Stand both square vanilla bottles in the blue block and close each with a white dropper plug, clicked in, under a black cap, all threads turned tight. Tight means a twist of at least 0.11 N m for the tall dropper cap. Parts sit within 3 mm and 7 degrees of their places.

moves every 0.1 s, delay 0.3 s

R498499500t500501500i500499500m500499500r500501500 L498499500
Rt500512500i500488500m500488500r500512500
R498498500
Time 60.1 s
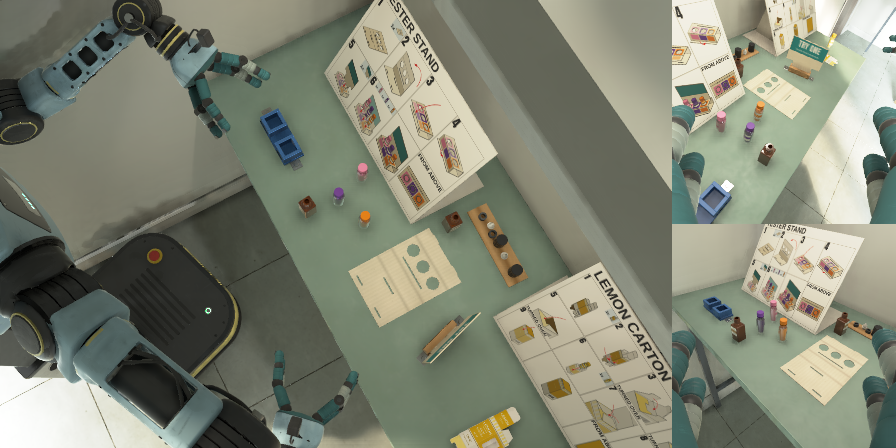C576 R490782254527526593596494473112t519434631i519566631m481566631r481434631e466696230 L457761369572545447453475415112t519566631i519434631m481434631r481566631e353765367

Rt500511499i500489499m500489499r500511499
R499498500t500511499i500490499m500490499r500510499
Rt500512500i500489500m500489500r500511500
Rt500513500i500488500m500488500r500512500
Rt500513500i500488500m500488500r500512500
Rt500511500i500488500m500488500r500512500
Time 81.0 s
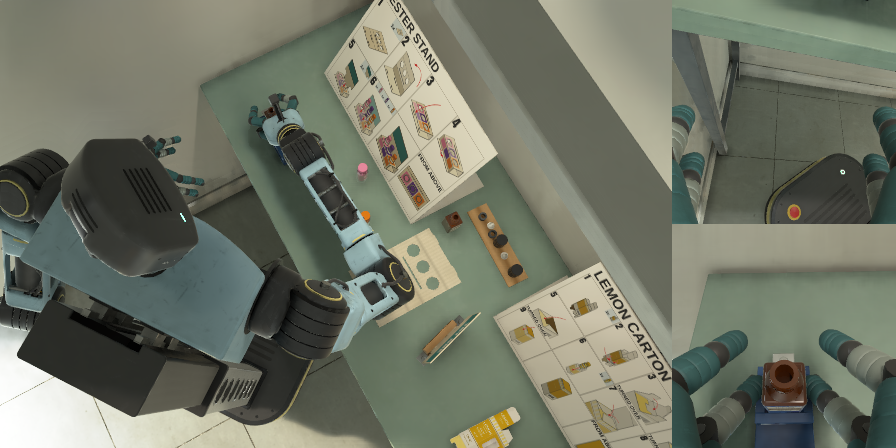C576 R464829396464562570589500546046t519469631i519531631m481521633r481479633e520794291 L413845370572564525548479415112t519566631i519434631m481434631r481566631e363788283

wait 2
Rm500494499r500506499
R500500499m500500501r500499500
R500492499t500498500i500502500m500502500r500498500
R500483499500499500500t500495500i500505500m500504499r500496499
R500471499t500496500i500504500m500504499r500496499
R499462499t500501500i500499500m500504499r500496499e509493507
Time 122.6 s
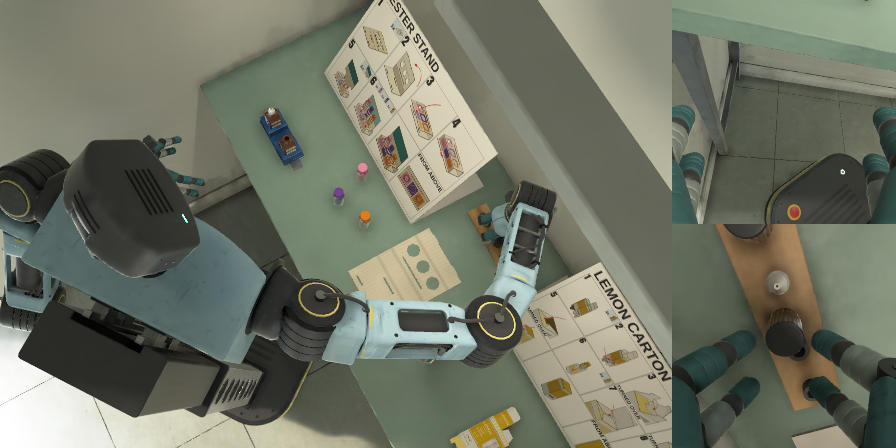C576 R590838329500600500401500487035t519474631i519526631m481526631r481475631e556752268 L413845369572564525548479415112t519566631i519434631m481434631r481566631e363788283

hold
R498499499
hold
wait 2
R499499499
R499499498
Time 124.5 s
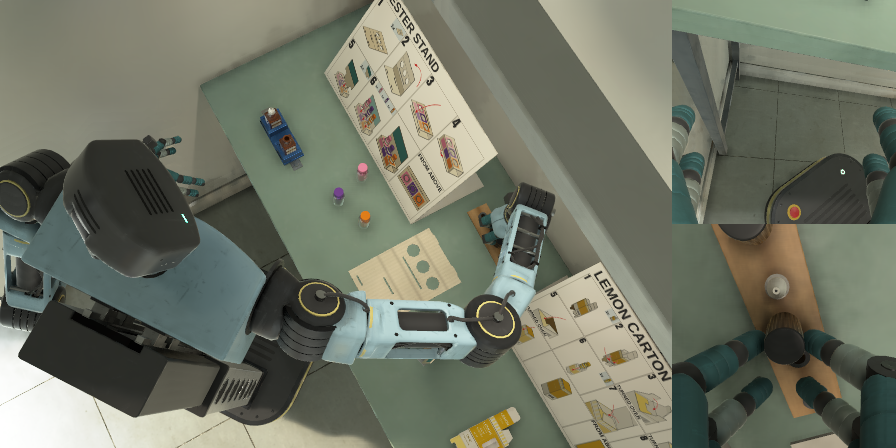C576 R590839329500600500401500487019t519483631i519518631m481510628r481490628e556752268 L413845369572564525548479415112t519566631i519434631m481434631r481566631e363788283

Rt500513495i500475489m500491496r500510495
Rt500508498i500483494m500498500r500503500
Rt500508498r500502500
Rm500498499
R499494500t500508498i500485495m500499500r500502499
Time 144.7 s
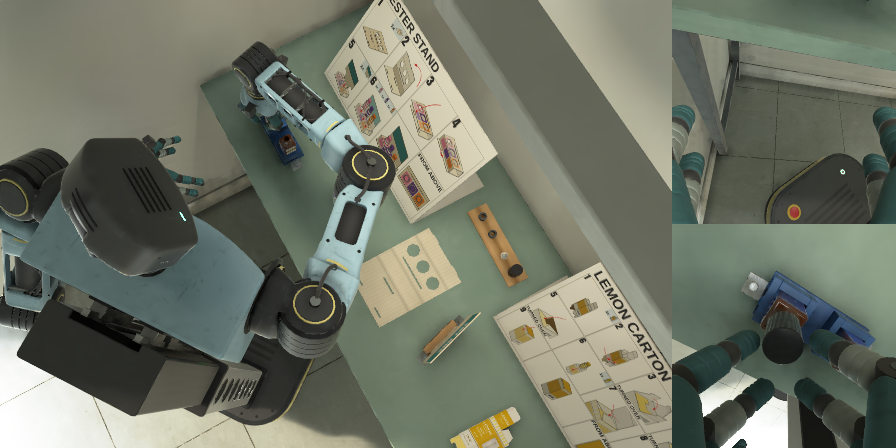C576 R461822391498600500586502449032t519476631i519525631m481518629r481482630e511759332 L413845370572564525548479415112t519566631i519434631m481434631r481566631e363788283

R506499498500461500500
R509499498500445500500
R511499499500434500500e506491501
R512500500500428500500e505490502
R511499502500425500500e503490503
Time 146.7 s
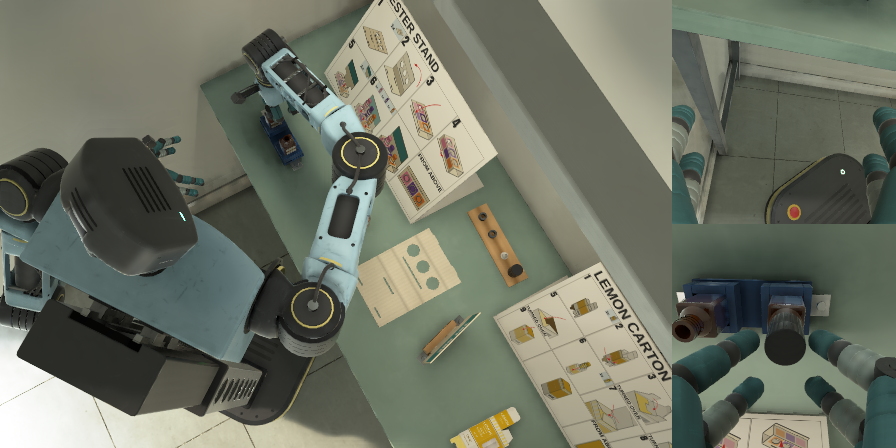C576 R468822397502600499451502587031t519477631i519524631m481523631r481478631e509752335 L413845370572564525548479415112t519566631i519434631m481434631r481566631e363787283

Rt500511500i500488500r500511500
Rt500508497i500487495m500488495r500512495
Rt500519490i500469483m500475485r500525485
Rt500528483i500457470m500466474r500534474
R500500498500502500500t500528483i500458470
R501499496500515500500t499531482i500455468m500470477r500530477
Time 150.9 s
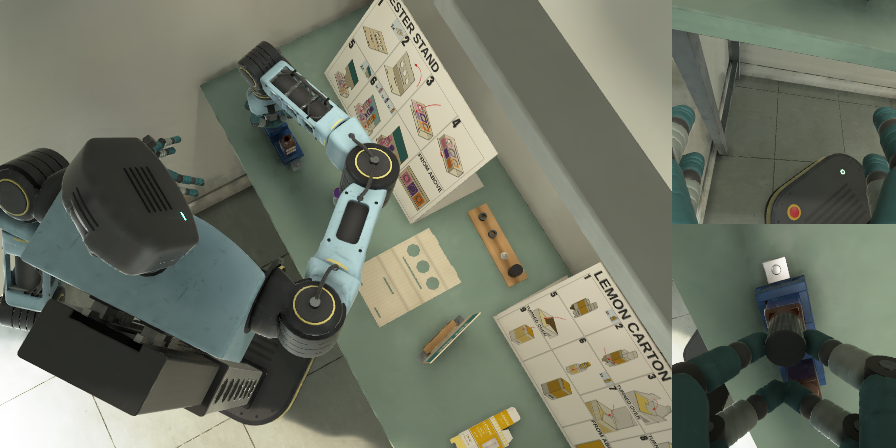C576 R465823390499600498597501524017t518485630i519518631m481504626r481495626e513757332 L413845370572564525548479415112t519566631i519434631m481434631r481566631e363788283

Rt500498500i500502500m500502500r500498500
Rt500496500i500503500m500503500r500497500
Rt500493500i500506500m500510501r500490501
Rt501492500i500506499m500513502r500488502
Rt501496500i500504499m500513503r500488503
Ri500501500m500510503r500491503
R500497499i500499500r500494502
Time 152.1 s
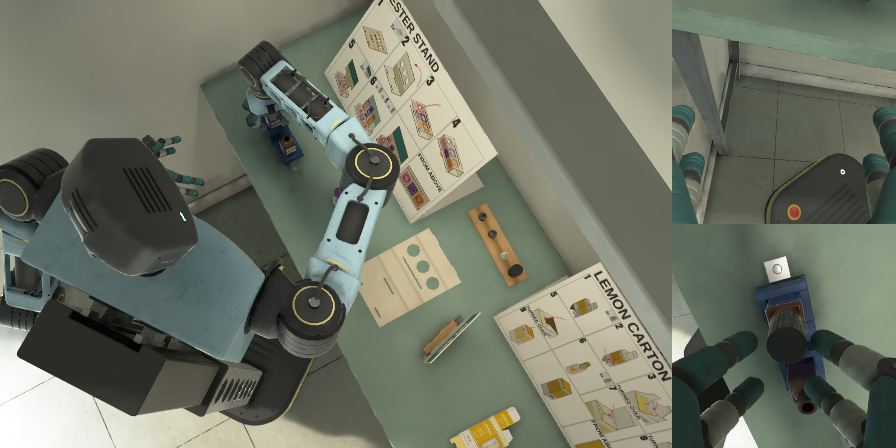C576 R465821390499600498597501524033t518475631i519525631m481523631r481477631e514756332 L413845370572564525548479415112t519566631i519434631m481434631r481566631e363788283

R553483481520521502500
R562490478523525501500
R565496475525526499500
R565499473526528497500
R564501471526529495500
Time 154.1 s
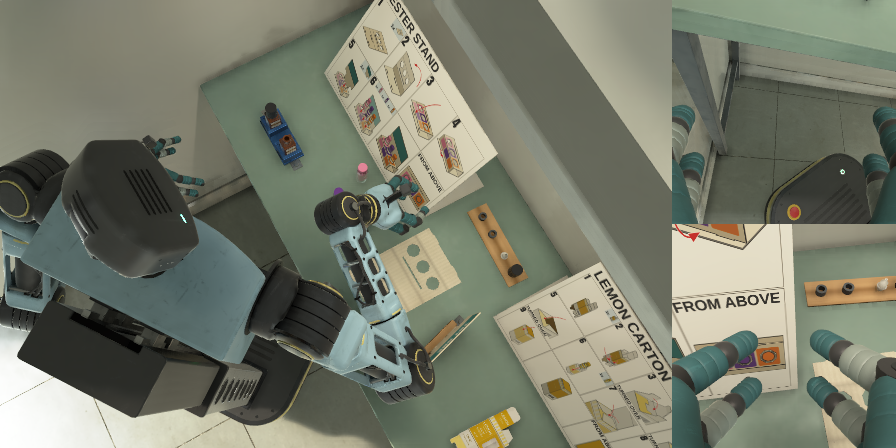C576 R540814336571566524532501405033t519476631i519525631m481524631r481476631e526790251 L413845369572564525548479415112t519566631i519434631m481434631r481566631e363788283

R566506475499514497500e464515503
R569505485e471515513
R569506492e482513520
R566509497499500499500
R560513499
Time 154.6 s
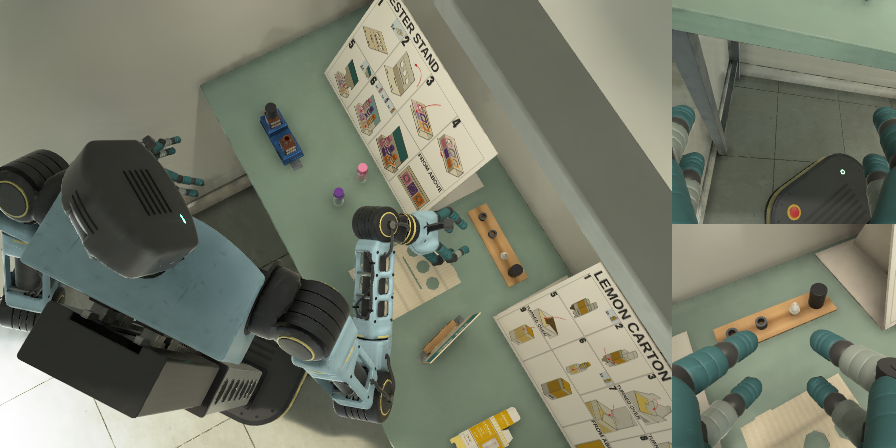C576 R566817318578562499498501400033t519476631i519525631m481524631r481476631e508797246 L413845369572564525548479415112t519566631i519434631m481434631r481566631e363788283

R549518500500498500500
R536522500
R520522499
R508519499e496503504
R501513499
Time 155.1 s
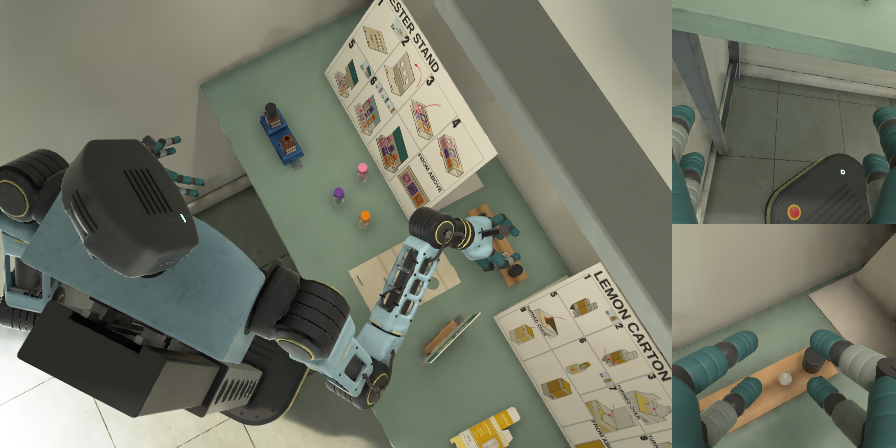C576 R591821316579562498497500400033t519476631i519525631m481524631r481476631e510798252 L413845369572564525548479415112t519566631i519434631m481434631r481566631e363788283

hold
hold
hold
hold
hold
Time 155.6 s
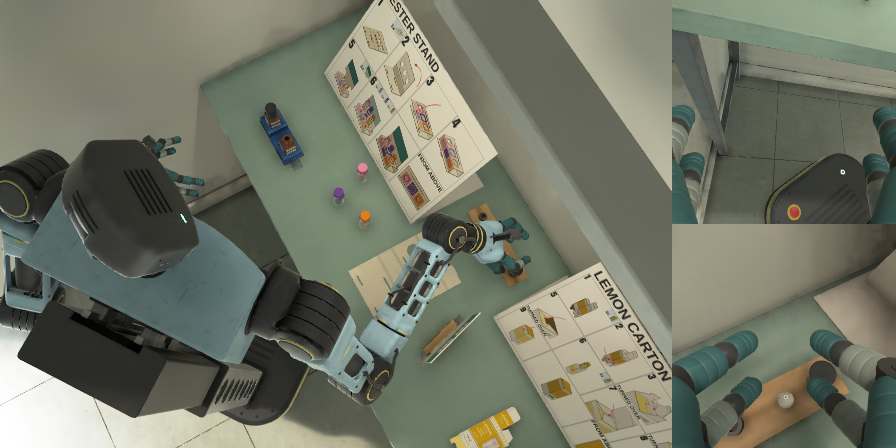C576 R594826316579562498498500400033t519476631i519525631m481524631r481476631e509799253 L413845369572564525548479415112t519566631i519434631m481434631r481566631e363788283

hold
hold
R498500500
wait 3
R500500500500502499500t500503500i500496500m500497500r500503500
R500502500500504498500i500493499m500494499r500506499e492505510
R500504500500506498500t500513496i500478493m500479493r500521493
R499506500500507498500t500504499i500493498m500494498r500506498e486508518
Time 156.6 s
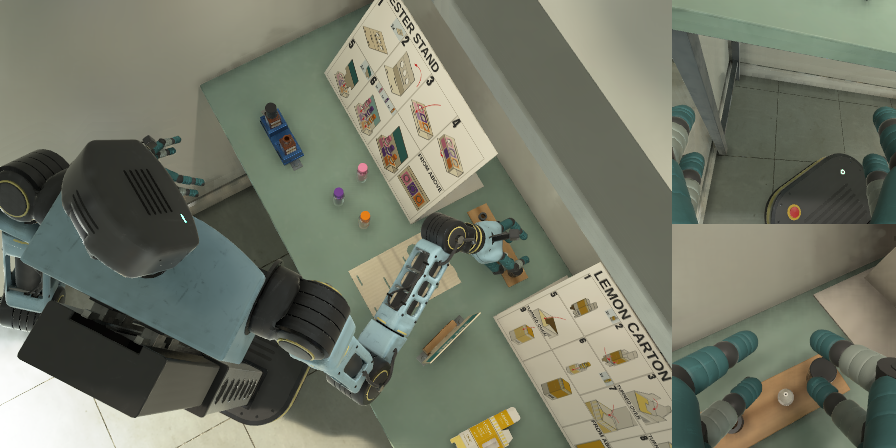C576 R594827316579562498498500400033t519476631i519525631m481524631r481476631e509799253 L413845369572564525548479415112t519566631i519434631m481434631r481566631e363788283

R499506500500508497500t500512496i500482493m500483493r500517493e486507519
R499507500500509497500t500495503i500510504m500509504r500490504e485507520
R499507500500509497500i500511504m500510504e487506520
R499507499500508497500t500492503e488505518
R499509500
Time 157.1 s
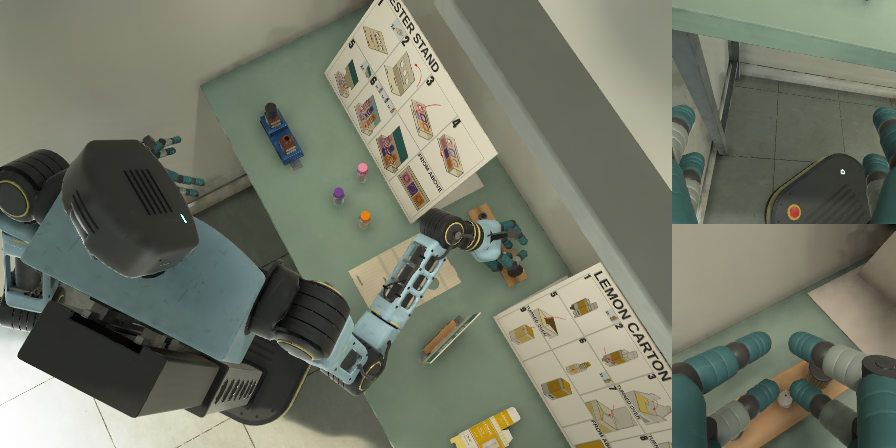C576 R594828316580560492490500400008t519485628i519510627m481510627r481490627e505801259 L413845369572564525548479415112t519566631i519434631m481434631r481566631e363788283

R499511500500503499500
R499514500
R500514500e493502507
R500513499e491502508
R499511499e490502508
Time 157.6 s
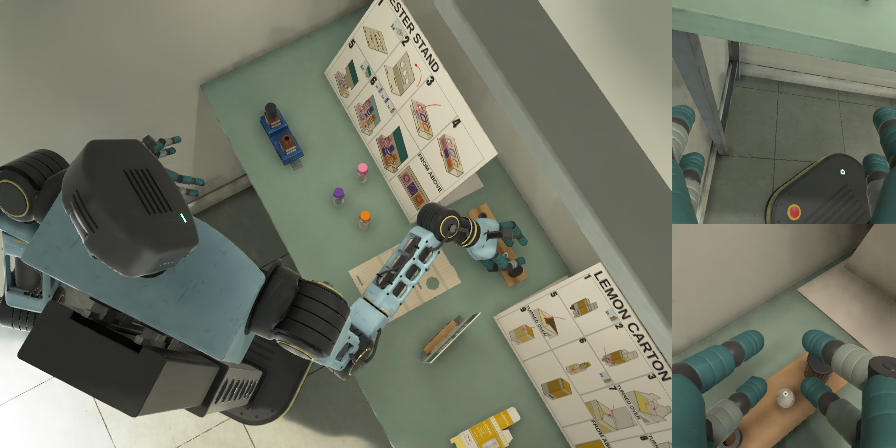C576 R594832316580557485481500402024t519479631i519520631m481520631r481480631e501803265 L413845369572564525548479415112t519566631i519434631m481434631r481566631e363788283

R499507499
hold
hold
hold
hold
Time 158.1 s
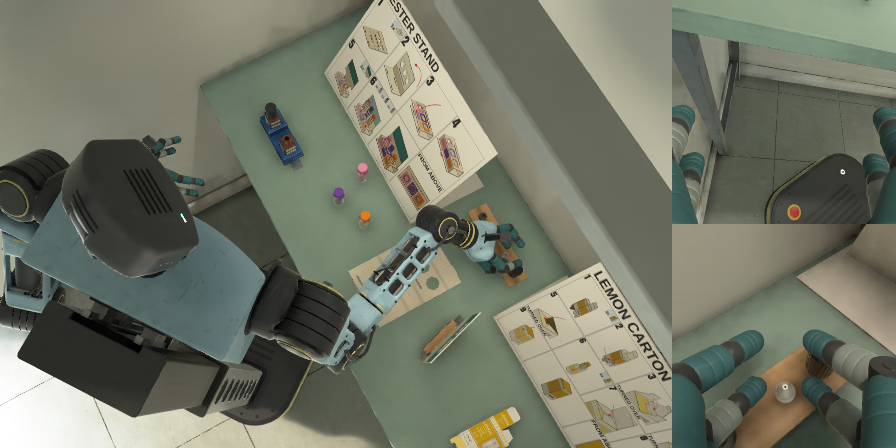C576 R594837315580557484480500402025t519479631i519520631m481520631r481479631e498803268 L413845369572564525548479415112t519566631i519434631m481434631r481566631e363788283

Rm500488498r500513498
Rm500487497r500514497
Rm500487497r500514497
Rm500487496r500514495
Rm500487496r500515494
hold
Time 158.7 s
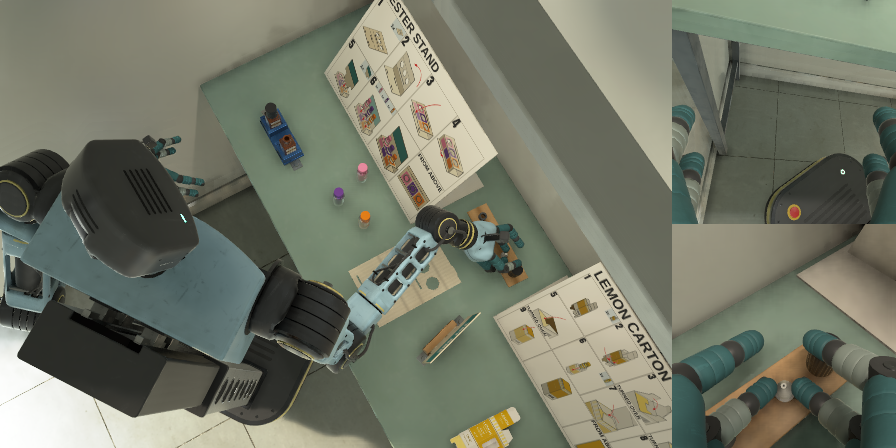C576 R594837316580557484480500402025t519479631i519520631m481512630r481488630e498804268 L413845369572564525548479415112t519566631i519434631m481434631r481566631e363788283

Rm500487495
hold
Rm500486494
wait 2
R499491500
R497482500
R488471500
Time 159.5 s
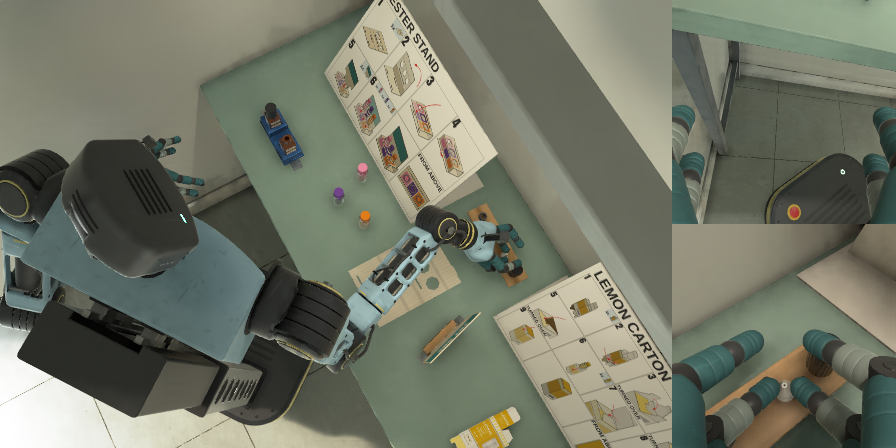C576 R594837315580557484480500402025t519479631i519520631m481512631r481489630e498804268 L413845369572564525548479415112t519566631i519434631m481434631r481566631e363788283

R476464500
R463459500500501501500
R452456500500501502500e476501495
R445457501500500502500e474500494
R441458503500499502500e473499494
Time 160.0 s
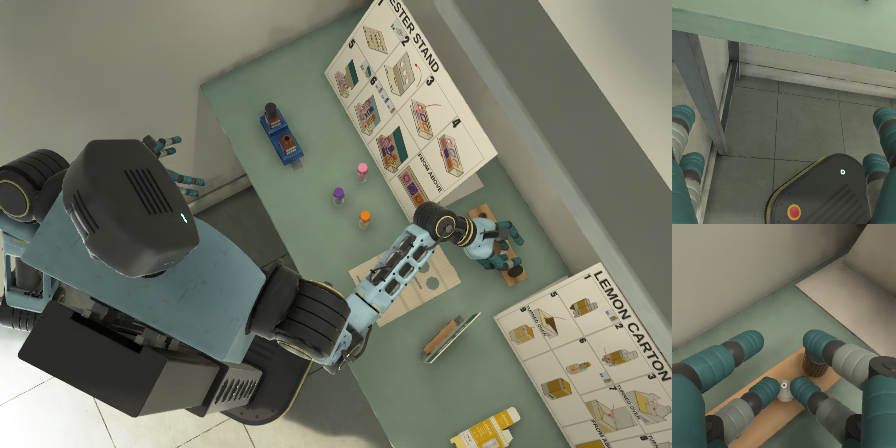C576 R589828316580558485481501402025t519479631i519520631m481512631r481489630e494804267 L413845369572564525548479415112t519566631i519434631m481434631r481566631e363788283

R438464509500494502500e472499494
R437470517500489502500e474498492
R439479525500484502500e479497490
R443486532500479502500e485497489
R449494536500476501500e491497488
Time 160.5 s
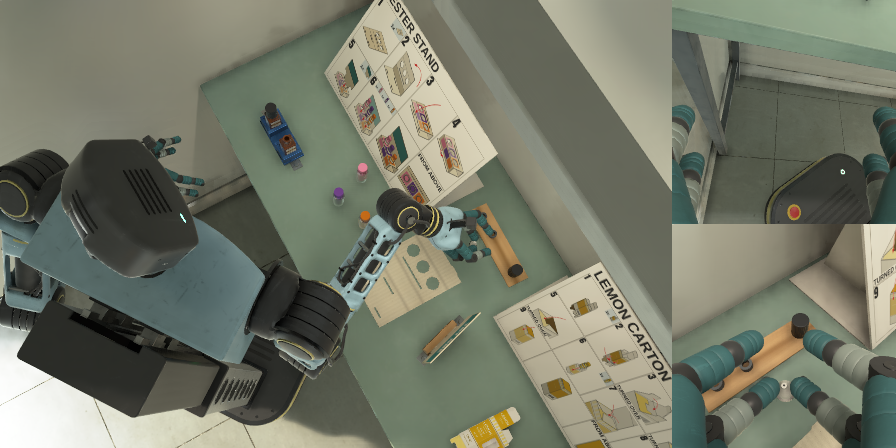C576 R567812318579560488484501401025t519479631i519520631m481512631r481489630e483804264 L413845369572564525548479415112t519566631i519434631m481434631r481566631e363788283

R455499538500475501500e496498489
R460503538500474501500e501498490
R464506538500474501500e504499491
R466508538500473500500e507499492
R467509538500473500500e509500494
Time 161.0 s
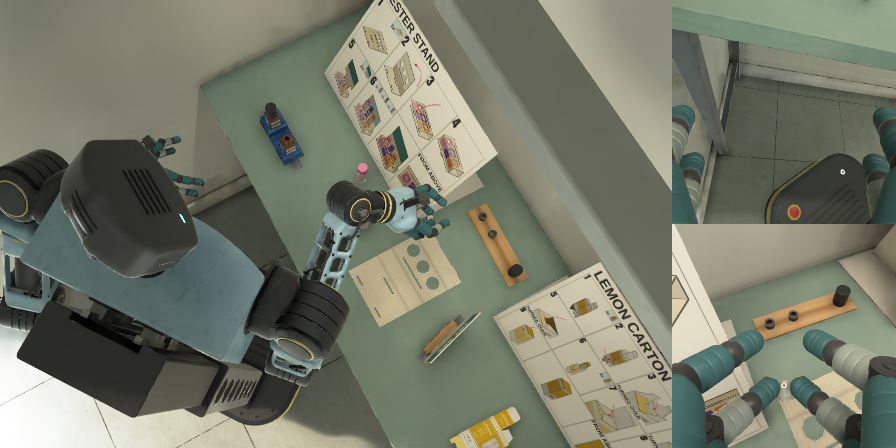C576 R548807331579561508510500401025t519479631i519520631m481512631r481489630e479803261 L413845369572564525548479415112t519566631i519434631m481434631r481566631e363788283

R467509537500473500500e511500495
R466508536500473500500e513500496
R465506534501473500500e514500497
R464506533501473500500e515500498
R463505531501473501500e515501499
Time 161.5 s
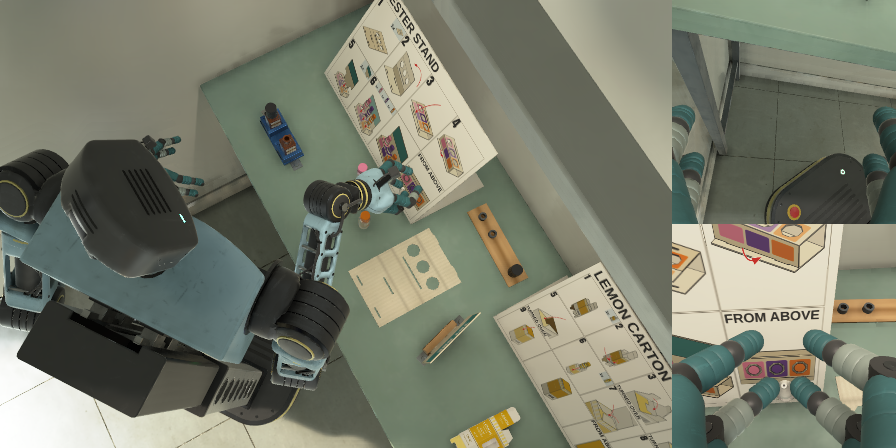C576 R534810348571561535544499410025t519479631i519520631m481512631r481489630e481803258 L413845369572564525548479415112t519566631i519434631m481434631r481566631e363788283

R462504529501473501500e516501501
R460502527501473500500e517501502
R459500525501473500500e517500504
R457499523501473500500e517500505
R455498521501473500500e517500506
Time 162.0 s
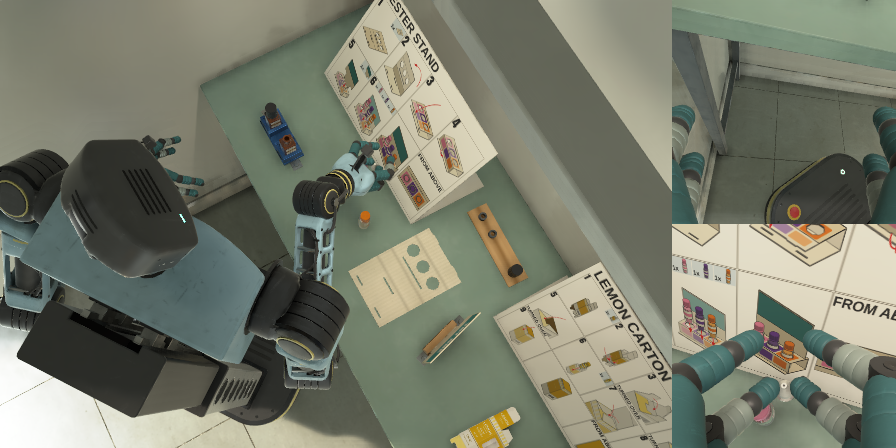C576 R520812362554561558573500432025t519479631i519520631m481512631r481489630e487803258 L413845369572564525548479415112t519566631i519434631m481434631r481566631e363788283

R453496519501473500500e517500507
R451495517502473500500e517500509
R450494515502473500500e517500511
R449494514502473500500e516500513
R450494513502474500500e516500516
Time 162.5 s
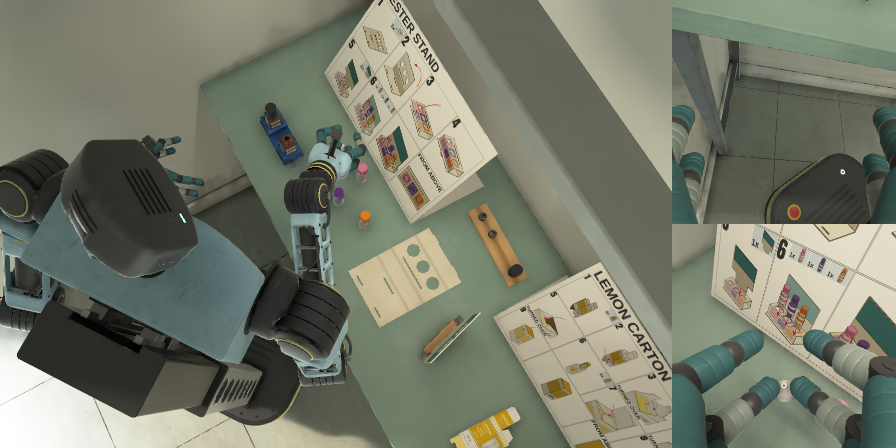C576 R500812373528560575594499466025t519479631i519520631m481512631r481489630e494803260 L413845369572564525548479415112t519566631i519434631m481434631r481566631e363788283

R452495512501475501500
R457499511501477501500
R464502509501480501500
R476508506
R487512502501492501500
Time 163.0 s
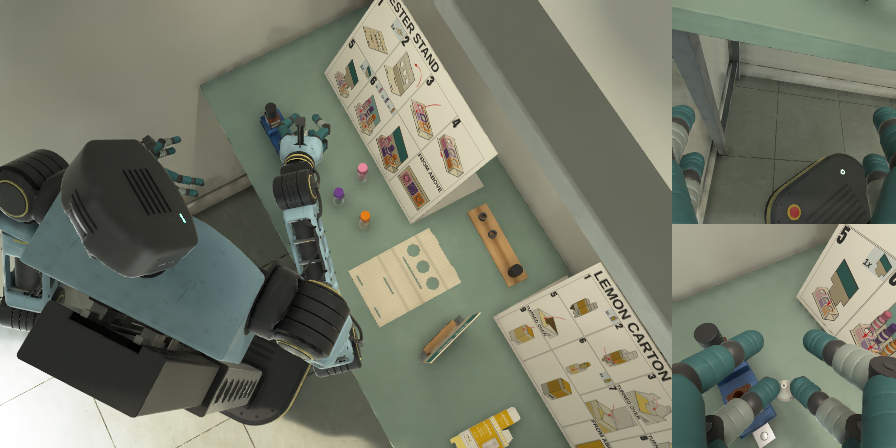C576 R480809380501558581600499500025t519479631i519520631m481512631r481489630e500803266 L413845369572564525548479415112t519566631i519434631m481434631r481566631e363788283

R495511500
hold
hold
R500501500500500500500
R500500500
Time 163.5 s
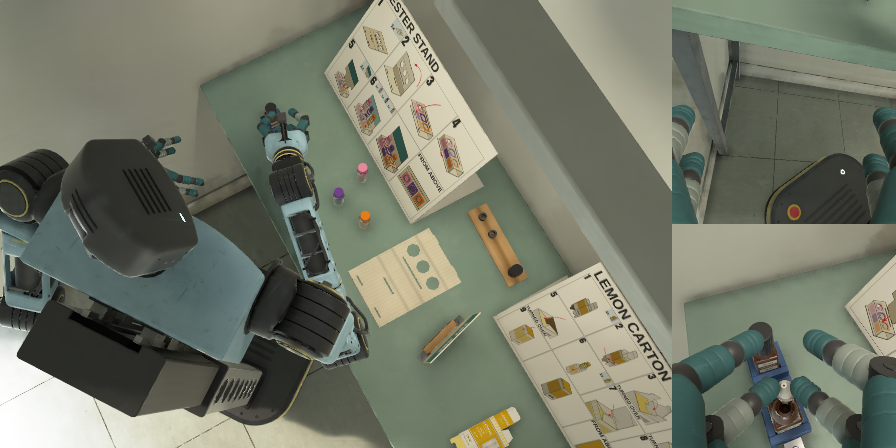C576 R472812382488557581599500515025t519479631i519520631m481512631r481489630e501803268 L413845369572564525548479415112t519566631i519434631m481434631r481566631e363788283

hold
R500500499
R500502498500500502500
R501503497499500503500
R502505497499500504500
R502505497499500504500
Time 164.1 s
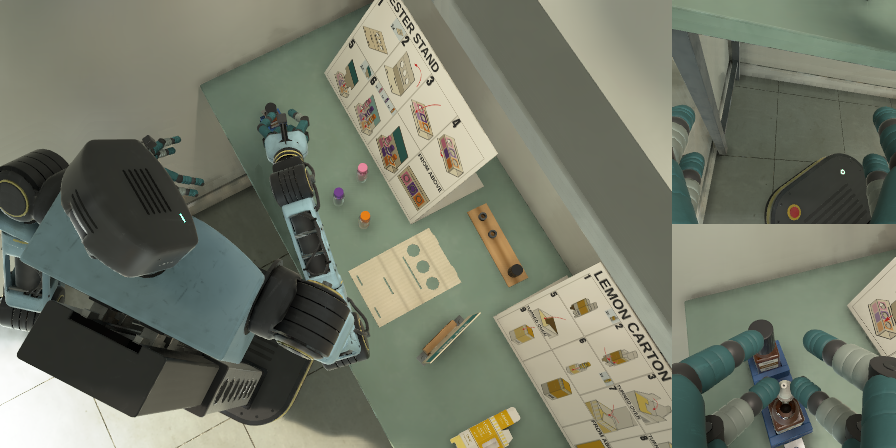C576 R472813382488557581599500515025t519479631i519520631m481512631r481489630e502803267 L413845369572564525548479415112t519566631i519434631m481434631r481566631e363788283

R502505496499500504500
R502505497
R501506498
R500506499
R500507499
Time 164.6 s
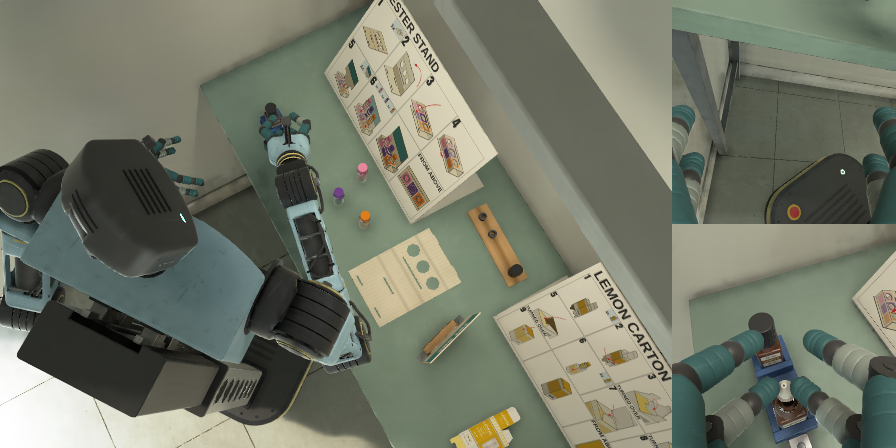C576 R473815381485558580599506515025t519479631i519520631m481512631r481489630e502803266 L413845369572564525548479415112t519566631i519434631m481434631r481566631e363788283

R500506499
R500506499
R500507499
R500507499
R500506500
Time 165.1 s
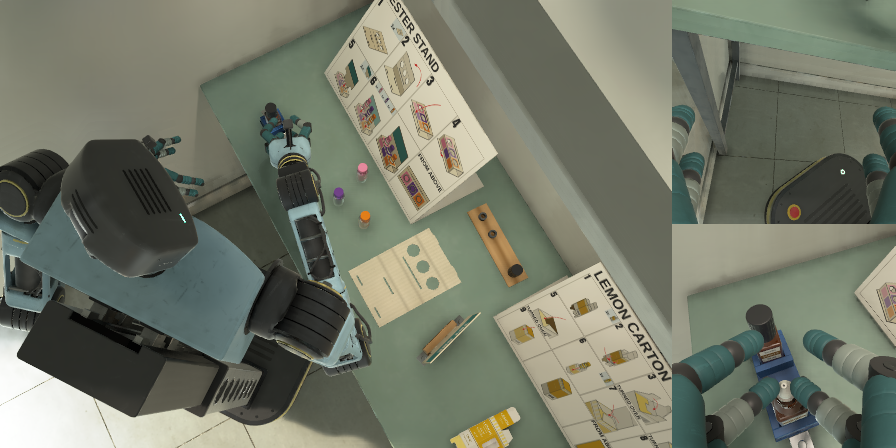C576 R473818381484557580599506515025t519479631i519520631m481512631r481489630e502803265 L413845369572564525548479415112t519566631i519434631m481434631r481566631e363788283

hold
hold
R500500500
hold
hold
hold
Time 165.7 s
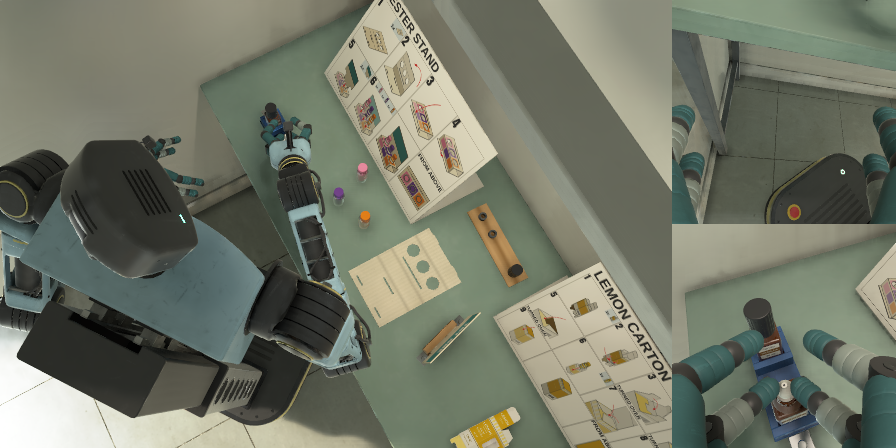C576 R473820380484557580599506515025t519479631i519520631m481512631r481489630e502803264 L413845369572564525548479415112t519566631i519434631m481434631r481566631e363788283

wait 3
R500503500
R500505499
R500507499
R500509500
R500510500
R500512500
R500512500
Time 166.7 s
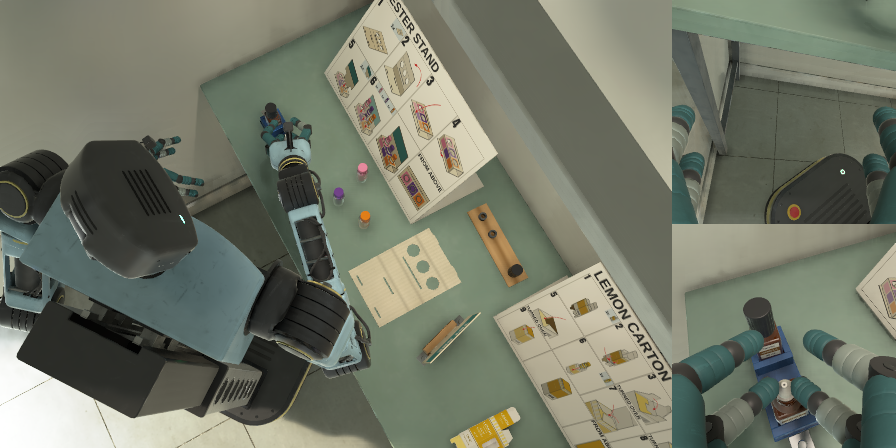C576 R473820380484557581599506515025t519479631i519520631m481512631r481489630e502803264 L413845369572564525548479415112t519566631i519434631m481434631r481566631e363788283

R500514500
R500515500
R500517500
R501501501499500500500
hold
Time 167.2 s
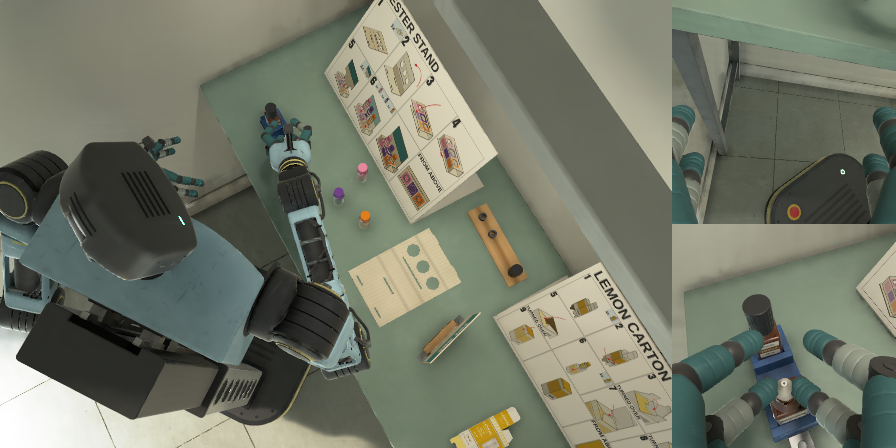C576 R473821380484556581599506515025t519479631i519520631m481512630r481489630e502803264 L413845369572564526548479415112t519566631i519434631m481434631r481566631e363788283

hold
R500501501
hold
hold
R500501500499500501500m500490496r500511496
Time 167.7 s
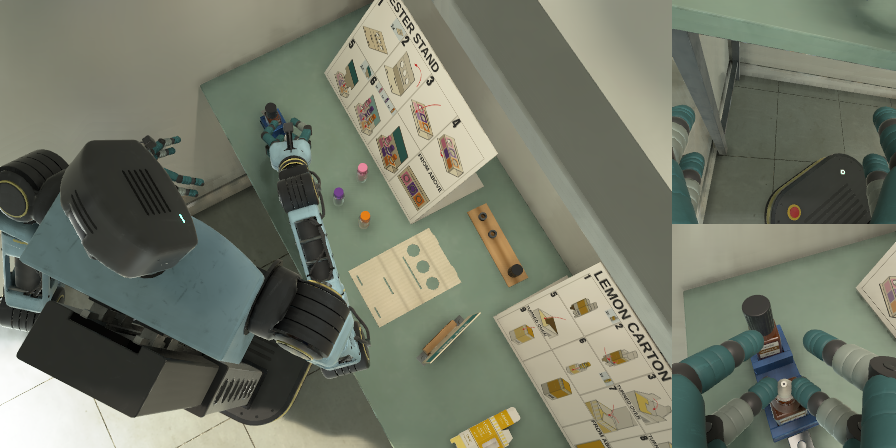C576 R473821380484557581599506515025t519479631i519520631m481512630r481489630e502803264 L413845369572564525548479415112t519566631i519434631m481434631r481566631e363788283

R500500500m500496499r500504499
R500499500t500499500i500501500m500501500r500499500
Rt500496500i500504500m500503500r500497500
R500499500t500494500i500506500m500505500r500495500
R500498500t500496500m500513500r500487500
R500491500i500502500
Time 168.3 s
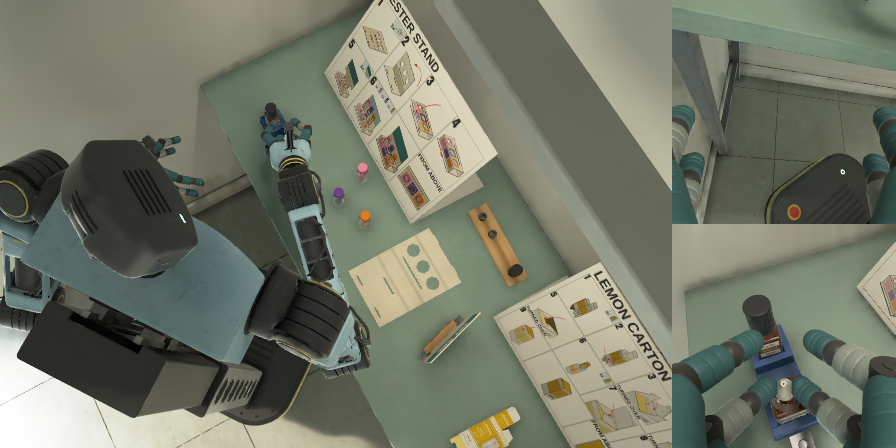C576 R473821380484558580599507515026t519479631i519521631m481513630r481487631e502803264 L413845369572564525548479415112t519566631i519434631m481434631r481566631e363788283

R502483499501499499500m500508501r500492500
R509474495502496494500
R519471489503490488500
R534476481505482479500
R547485475508475471500e576465481
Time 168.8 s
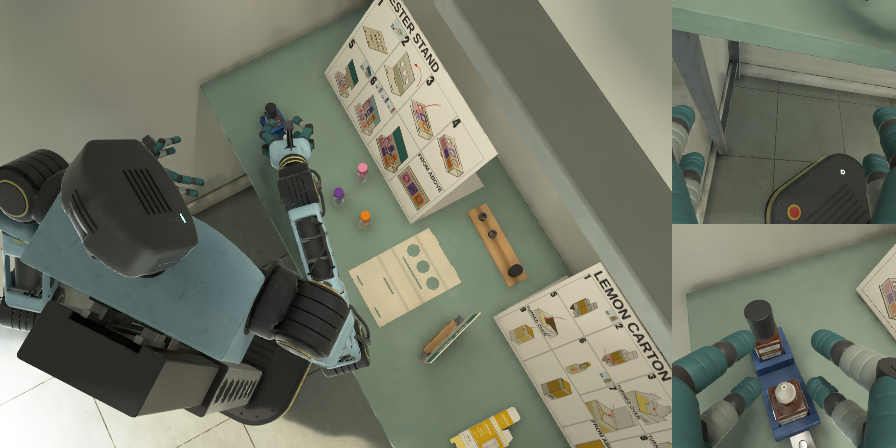C576 R473817380484557580599506516035t519474631i519526631m481525631r481475631e503803265 L413845369572564525548479415112t519566631i519434631m481434631r481566631e363788283

R555495470509471466500e587448473
R559500469511469463500
R560503468511468462500
R560505468511468461500
R560505466511470460500
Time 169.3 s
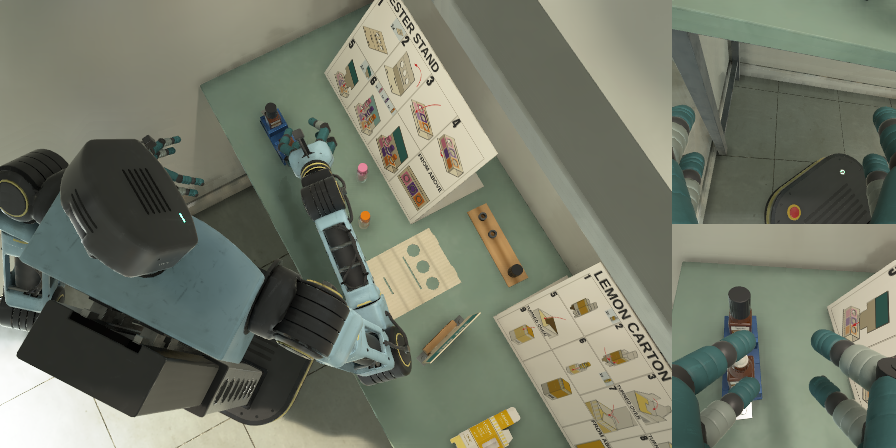C576 R488810372481557580587471541035t519474631i519526631m481526631r481474631e530789256 L413845369572564525548479415112t519566631i519434631m481434631r481566631e363788283

R560504465511472460500
R553503467509477463500
R544502470507481466500
R536501472505484470500
R537501469504485468500
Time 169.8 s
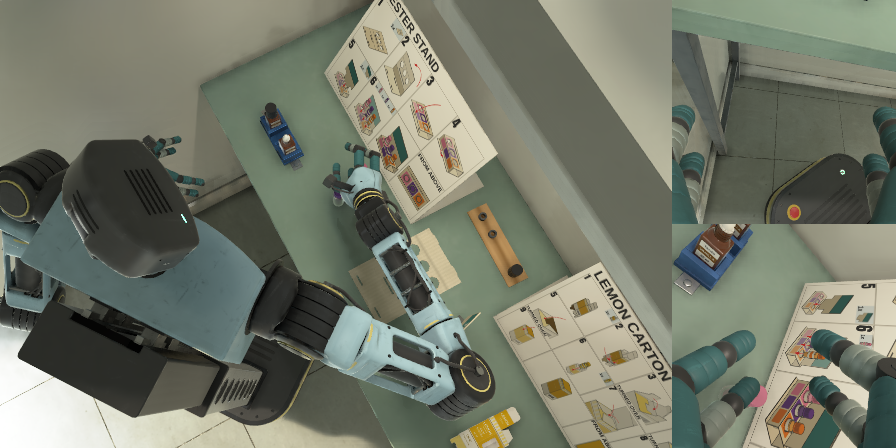C576 R510812359479557579542432560035t519474631i519526631m481526631r481474631e548760247 L413845369572564525548479415112t519566631i519434631m481434631r481566631e363788283

R542501462503486463500
R549501456500488458500
R554500452497490456500
R556501453490491456500
R558502457483491457500
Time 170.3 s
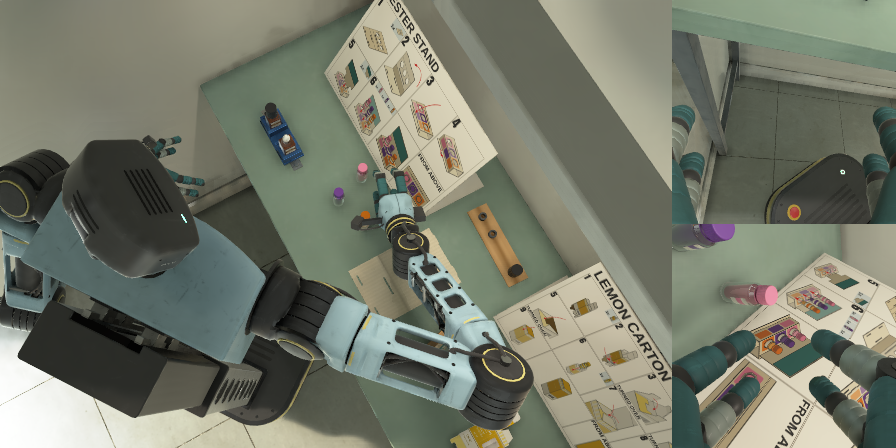C576 R527813346488560579490420559035t519474631i519526631m481526631r481474631e553731247 L413845369572564525548479415112t519566631i519434631m481434631r481566631e363788283

R561505462475492461500
R564506468469491466500
R566509474463491474500
R567510480460490483500
R566512486460489493500
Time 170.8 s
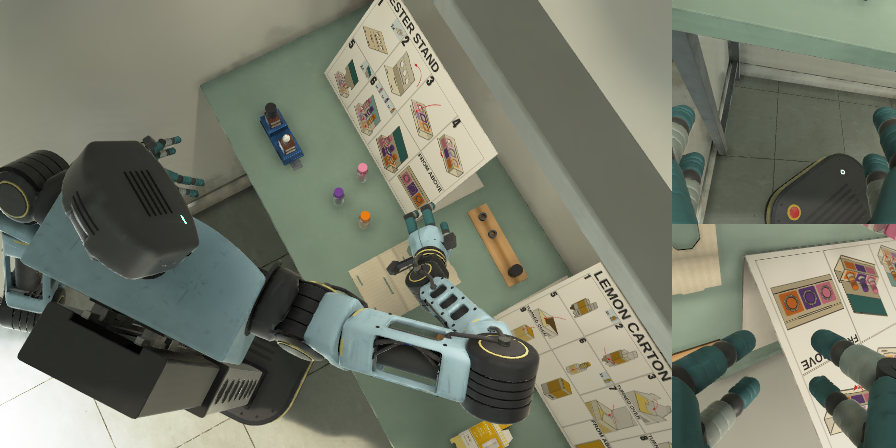C576 R552815325519573565439457566035t519474631i519525631m481526631r481474631e549705256 L413845369572564525548479415112t519566631i519434631m481434631r481566631e363788283

R565513491462489502500
R564515492466488509500e502520548
R561516492472488514500e517538520
R556517489478490516500e527550497
R548518487484492516500e527555488
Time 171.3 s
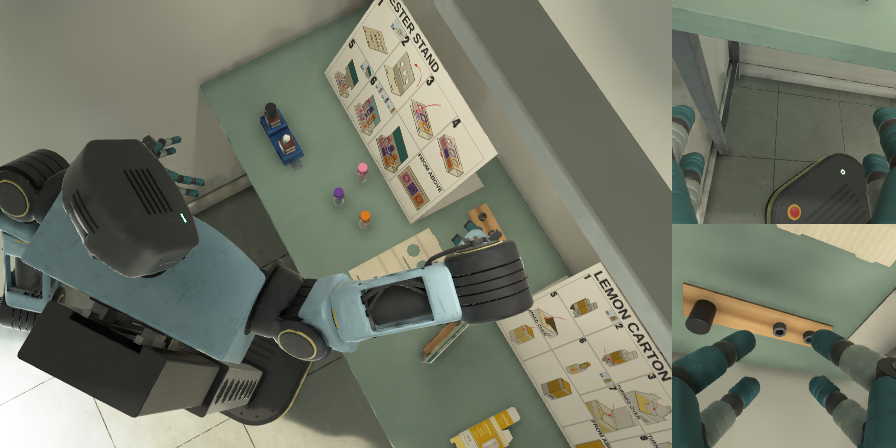C576 R579820316523594524424503564035t519474631i519525631m481526631r481474631e545699286 L413845369572564525548479415112t519566631i519434631m481434631r481566631e363788283

R534518488490495512500
R519517491
R507512495498499502500
hold
hold
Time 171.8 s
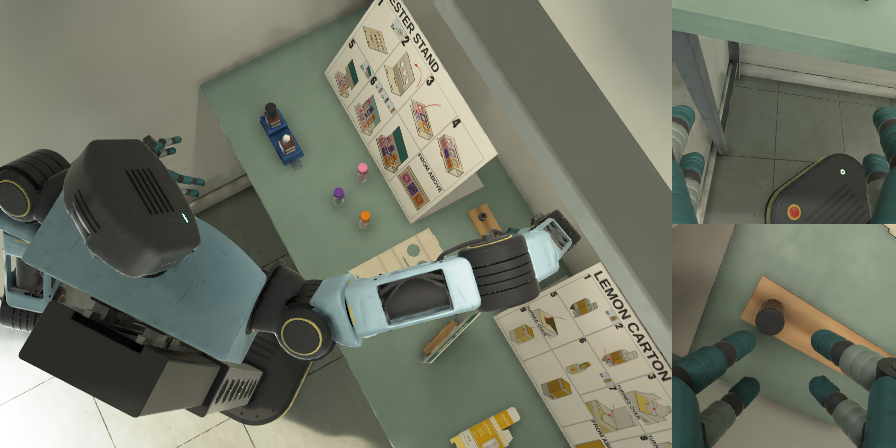C576 R599828311500600500415500553035t519474631i519525631m481526631r481474631e554718284 L413845369572564525548479415112t519566631i519434631m481434631r481566631e363788283

hold
hold
R499505501
R499511502501499499500
R499516503
